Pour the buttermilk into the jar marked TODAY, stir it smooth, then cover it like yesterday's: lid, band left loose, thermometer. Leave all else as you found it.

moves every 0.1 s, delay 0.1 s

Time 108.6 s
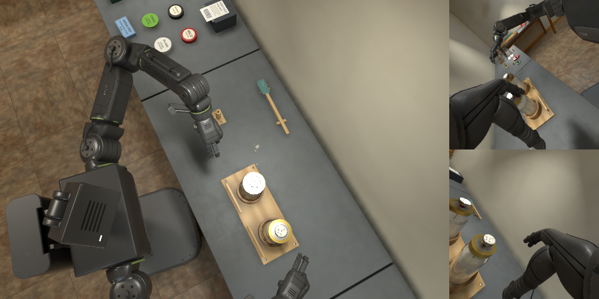C573 R544731228524593528559463571081t513490603i520589604m505589605r491534555l482533549e470722150 L484728324499600498456501590081t512511603i520413605m505411605r492467556l482467550e420705390

hold
hold
hold
hold
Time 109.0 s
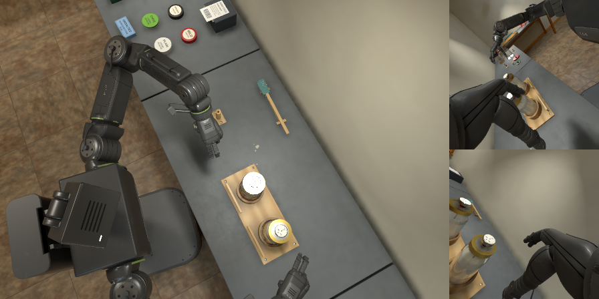C573 R544731228524593528559463571081t513490603i520589604m505589605r491534555l482533549e470722150 L484728324499600498456501590081t512511603i520413605m505411605r492467556l482467550e420705390

hold
hold
hold
hold
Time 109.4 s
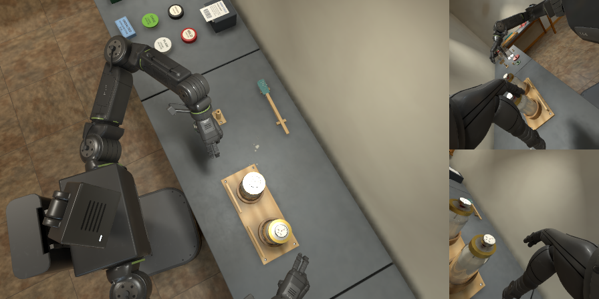C573 R544731228524593528559463571081t513490603i520589604m505589605r491534555l482533549e470722150 L484728324499600498456501590081t512511603i520413605m505411605r492467556l482467550e420705390

hold
hold
hold
hold
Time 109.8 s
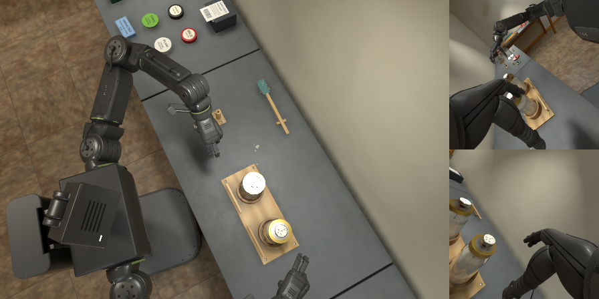C573 R544731228524593528559463571081t513490603i520589604m505589605r491534555l482533549e470722150 L484728324499600498456501590081t512511603i520413605m505411605r492467556l482467550e420705390

done
